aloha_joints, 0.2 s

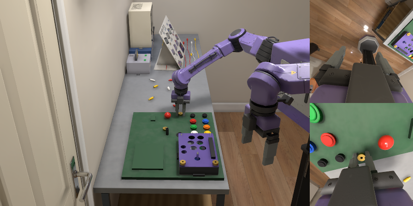R joints 115 102 36 96 -80 -72 -44, 331 -571 29, 0 -1 -100, 89 -45 1, 24. L joints 162 42 30 112 -18 -93 65, 439 242 392, 0 0 -100, 0 -100 0, 94. Torso joints 828. Base. Camera 939 897 982, -27 -83 -49, -95 32 -2
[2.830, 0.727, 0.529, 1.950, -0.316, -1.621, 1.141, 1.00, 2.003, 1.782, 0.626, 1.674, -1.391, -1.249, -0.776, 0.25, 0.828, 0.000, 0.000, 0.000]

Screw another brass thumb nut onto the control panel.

[2.831, 0.728, 0.529, 1.951, -0.316, -1.621, 1.141, 1.00, 2.001, 1.822, 0.685, 1.713, -1.385, -1.326, -0.805, 0.00, 0.828, 0.000, 0.000, 0.000]
